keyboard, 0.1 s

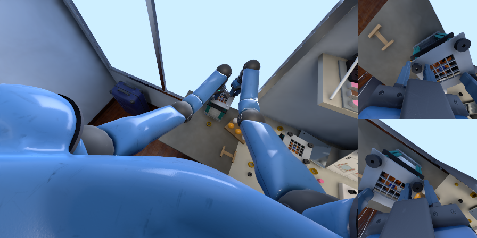R 381 662 525, 0 100 1, 97 0 25, 36. L 230 663 492, 0 100 0, 97 0 25, 35. Base. Camera 871, 0 89 45, 100 0 0

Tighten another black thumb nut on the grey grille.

R> q12 L> r1 s1 q12
